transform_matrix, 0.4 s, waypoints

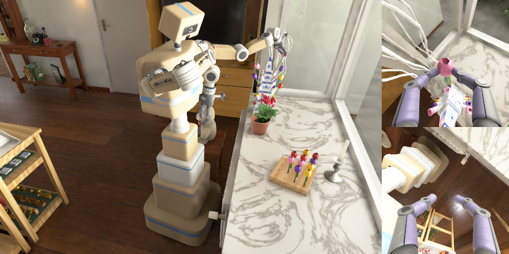R 245 -207 434, -15 -5 -99, 62 -78 -5, 36, tips 0 -27 146, 0 26 147. L 496 776 477, 35 56 -75, 76 -64 -12, 22, tips 0 20 145, 0 -19 146. Base. Camera 626 -1197 1110, -34 75 -56, 92 40 -2
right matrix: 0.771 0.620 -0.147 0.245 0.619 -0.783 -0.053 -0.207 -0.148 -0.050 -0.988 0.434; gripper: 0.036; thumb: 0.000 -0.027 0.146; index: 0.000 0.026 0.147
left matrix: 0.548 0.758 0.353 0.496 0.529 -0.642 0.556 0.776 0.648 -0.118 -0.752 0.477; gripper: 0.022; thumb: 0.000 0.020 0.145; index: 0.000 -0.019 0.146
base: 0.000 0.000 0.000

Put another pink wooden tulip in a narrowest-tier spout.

right matrix: 0.771 0.620 -0.147 0.245 0.619 -0.783 -0.052 -0.207 -0.147 -0.050 -0.988 0.434
left matrix: 0.525 0.779 0.344 0.485 0.592 -0.624 0.510 0.777 0.612 -0.064 -0.788 0.449; gripper: 0.007; thumb: 0.000 0.009 0.141; index: 0.000 -0.005 0.141
